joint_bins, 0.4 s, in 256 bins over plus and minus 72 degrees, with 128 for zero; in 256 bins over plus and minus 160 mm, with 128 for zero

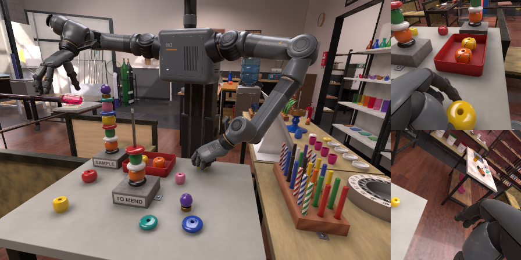R joints 49 87 -43 111 -109 63 -138, 552 -249 308, 0 0 -100, 100 0 0, 96, tips 17 -13 122, 29 106 123, 6 107 125, -18 107 121. L joints 36 86 -97 109 -17 18 100, 332 214 28, -38 -32 -87, -75 65 9, 27, tips 15 -16 123, 26 -75 125, 6 -44 72, -13 -40 64. Torso joints 789. Camera 1005 491 401, -86 -40 -31, -43 90 3

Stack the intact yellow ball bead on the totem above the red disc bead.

128 128 128 128 128 128 128 255 128 128 128 128 128 128 128 128 128 128 128 128 148 140 120 138 117 132 150 32 129 126 128 129 130 128 128 128 125 128 128 125 128
